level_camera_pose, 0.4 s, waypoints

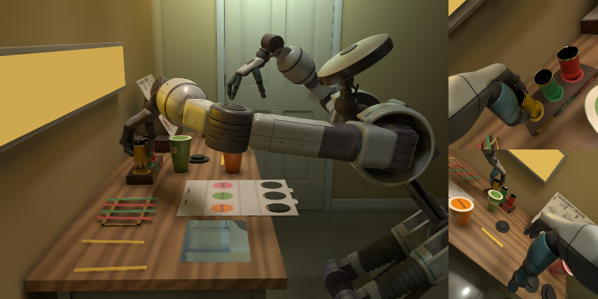R 102 248 1927, 0 100 0, -98 0 -17, 119, tips 21 -14 152, 30 130 154, 6 130 155. L -308 398 1529, 0 100 -3, 97 0 -26, 38, tips 21 -29 153, 34 -86 154, 9 -87 154. Base. Camera 1359, 0 25 97, 100 1 0
R526562732500600500402500483119t500500500i500500500m500500500 L423599632500600497597500474038t500500500i500500500m500500500 B500500500

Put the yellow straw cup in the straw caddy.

L423602632500600497597500474023t502483497i499508498m500508498
